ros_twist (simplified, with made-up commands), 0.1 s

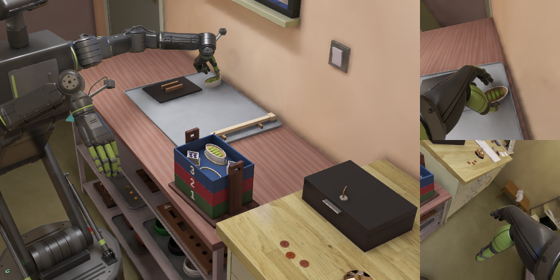R 559 -29 274, 0 0 -100, 100 0 0, 96, tips 15 -12 123, 21 106 124, 4 106 125, -13 107 122, -28 104 102. L -1 835 71, 13 42 -90, 99 3 15, 52, tips 15 -13 124, 23 -80 125, 6 -81 125, -10 -40 66, -22 -39 60. Base. Camera 1657 -608 1108, -64 55 -54, 65 76 0

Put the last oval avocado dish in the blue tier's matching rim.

right_twist: {linear: {x: 0.000, y: 0.000, z: 0.000}, angular: {x: 0.00, y: 0.00, z: 0.00}}
right_gripper: {position: 0.096}
right_thumb: {thumb_x: 0.000, thumb_y: 0.000, thumb_z: 0.000}
right_index: {index_x: 0.000, index_y: 0.000, index_z: 0.000}
right_middle: {middle_x: 0.000, middle_y: 0.000, middle_z: 0.000}
right_ring: {ring_x: 0.000, ring_y: 0.000, ring_z: 0.000}
right_little: {little_x: 0.000, little_y: 0.000, little_z: 0.000}
left_twist: {linear: {x: 0.003, y: 0.001, z: -0.034}, angular: {x: 0.00, y: 0.00, z: 0.00}}
left_gripper: {position: 0.053}
left_thumb: {thumb_x: 0.000, thumb_y: 0.000, thumb_z: 0.000}
left_index: {index_x: 0.000, index_y: 0.000, index_z: 0.000}
left_middle: {middle_x: 0.000, middle_y: 0.000, middle_z: 0.000}
left_ring: {ring_x: 0.000, ring_y: 0.000, ring_z: 0.000}
left_little: {little_x: 0.000, little_y: 0.000, little_z: 0.000}
cmd_vel: {linear: {x: 0.000, y: 0.000}, angular: {z: 0.00}}
